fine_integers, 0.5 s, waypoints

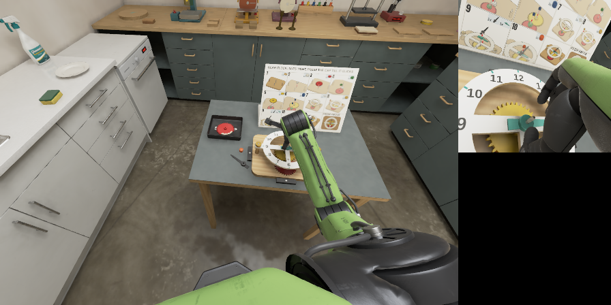R 524 -387 109, 0 0 -100, 62 -78 0, 22, tips 16 21 107, 17 73 108, 6 44 74, -10 40 66. Base. Camera 122 -21 669, 59 -17 -79, -27 -96 0
52375,-38660,10893,29614,10364,21,2249,1627,2085,10660,1650,7280,10765,579,4388,7383,-993,4000,6574,0,0,0

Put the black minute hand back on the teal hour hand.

53066,-24258,7996,25454,18419,-47,2317,1668,2056,10602,1581,7317,10759,576,4391,7400,-998,4023,6556,0,0,2
